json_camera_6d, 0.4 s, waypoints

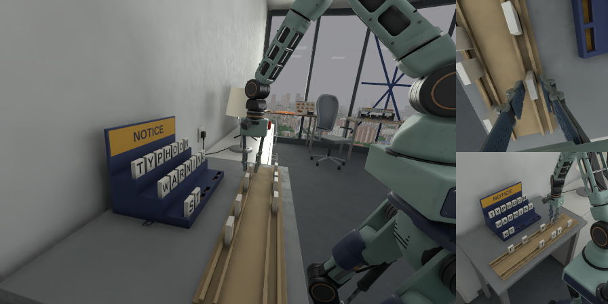R 88 53 779, -5 96 27, -97 -11 21, 30. Base. Camera 312, 6 -96 -28
{"arm": {"position": [0.088, 0.053, 0.779], "rotation": [-0.227, 0.250, -0.941, -0.972, -0.110, 0.205], "gripper": 0.030}, "base": [0.000, 0.000, 0.000]}

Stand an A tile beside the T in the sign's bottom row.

{"arm": {"position": [0.088, 0.054, 0.779], "rotation": [-0.227, 0.250, -0.941, -0.972, -0.112, 0.205], "gripper": 0.000}, "base": [0.000, 0.000, 0.000]}
